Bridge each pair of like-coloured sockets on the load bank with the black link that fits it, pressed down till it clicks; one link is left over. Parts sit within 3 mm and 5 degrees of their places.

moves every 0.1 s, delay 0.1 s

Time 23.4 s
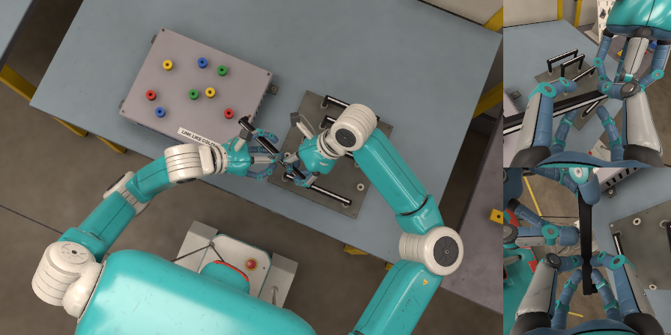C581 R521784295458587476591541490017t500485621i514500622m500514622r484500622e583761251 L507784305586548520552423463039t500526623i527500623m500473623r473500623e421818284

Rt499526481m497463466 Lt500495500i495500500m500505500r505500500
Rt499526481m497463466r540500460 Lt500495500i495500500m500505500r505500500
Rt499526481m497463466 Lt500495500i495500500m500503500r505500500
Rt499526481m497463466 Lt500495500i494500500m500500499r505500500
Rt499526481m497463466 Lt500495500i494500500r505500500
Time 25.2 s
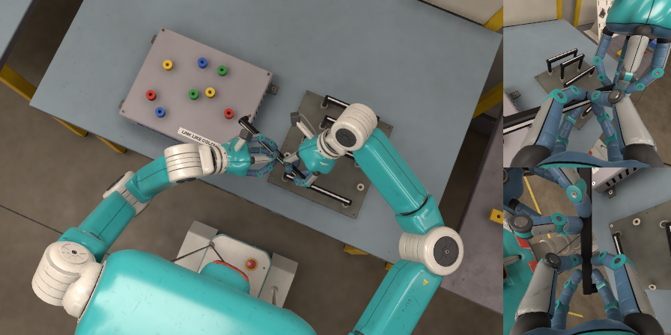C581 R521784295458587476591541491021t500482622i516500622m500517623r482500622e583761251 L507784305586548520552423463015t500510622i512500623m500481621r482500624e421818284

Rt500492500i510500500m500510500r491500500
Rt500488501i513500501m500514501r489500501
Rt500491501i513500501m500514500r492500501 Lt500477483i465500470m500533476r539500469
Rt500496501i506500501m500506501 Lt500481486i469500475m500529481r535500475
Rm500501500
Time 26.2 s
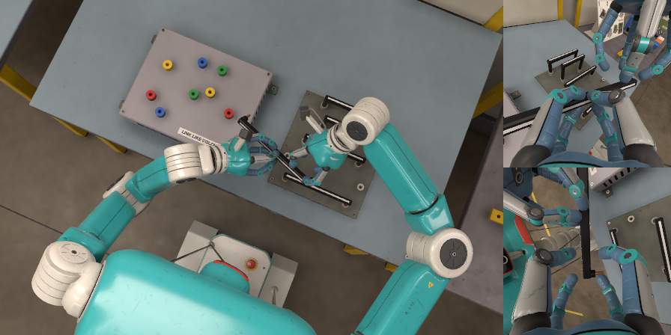C581 R529776296458587476591541491045t500471623i529500623m500530623r472500623e587751249 L507784305586548520552423463015t500510622i512500623m500481622r482500624e421818284

R550492494e524486478
R551501490e525492475 L497498504498499501500
R550505488e523498475 L492499512495497503500
R544507489e518501480 L486501521491495505500
R535507491e514497483 L480504528488493507500
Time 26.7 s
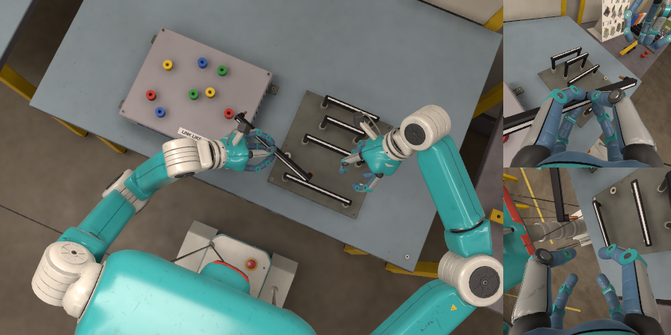C581 R554776292457587476590542491045t500471623i529500623m500529623r472500623e597747239 L505785309583551520555423469015t500510622i512500623m500481622r482500624e421817285

R523504494e509493488 L477504530486492508500e486485521
R510500497 L476503529486492508500e480482523
L474504528486492507500e477482523
L473504526486492507500e472480523
R499499499 L472504524486491508500e469477522
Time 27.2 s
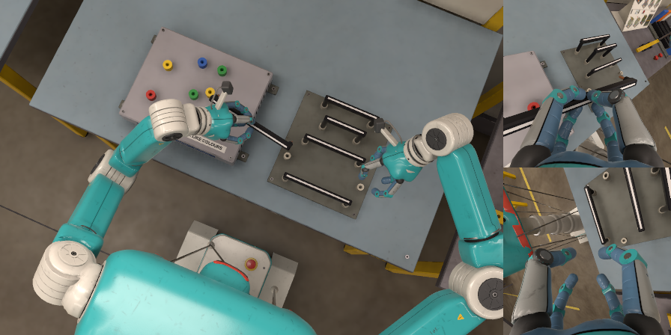C581 R562778290457587476590542491045t500471623i529500623m500529623r472500623e601746233 L492788325572567515568427498015t500510622i512500623m500481622r482500624e414810296

L471505522486492508500e469476519
L470506520485492508500e468477515
L468506518485492508500e468476513
L467507516486492508500e471479509
L466508514486492507500e473481506
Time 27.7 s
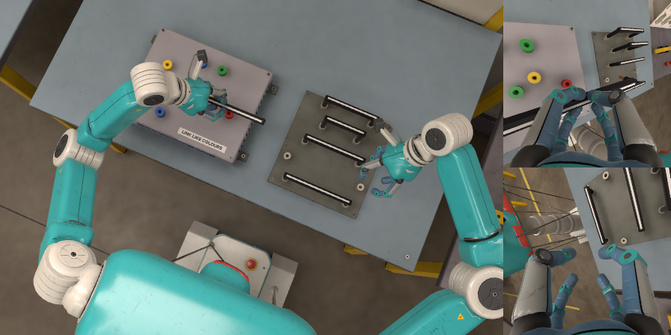C581 R562778290457587476590542491045t500471623i529500623m500529623r472500623e601746233 L476793336559580505577442528015t500510622i512500623m500481622r482500624e397797306

L466509512486492507500e475483503
L465512510486492508500e474483501
L469514507487493507500e477487499
L476515504490494505500
L486511501494496503500
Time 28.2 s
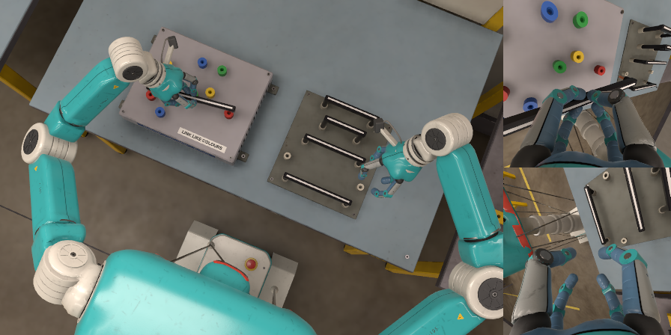C581 R562778290457587476590542491045t500471623i529500623m500529623r472500623e601746233 L458800342548587491577462551015t500510622i512500623m500481622r482500624e383788307

L494505499
hold
hold
hold
L501504503499501499500
L502511506498502498500
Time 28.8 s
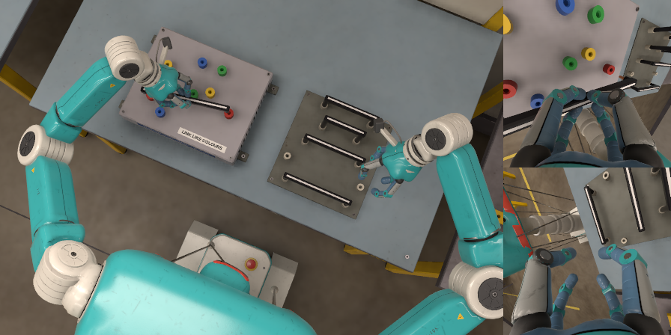C581 R562778290457587476590542491045t500471623i529500623m500529623r472500623e601746233 L456803342547588489577466554015t500510622i512500623m500481622r482500624e381788306

L502514504499501498500
L500514501
L499511499
L499508499
L500508499
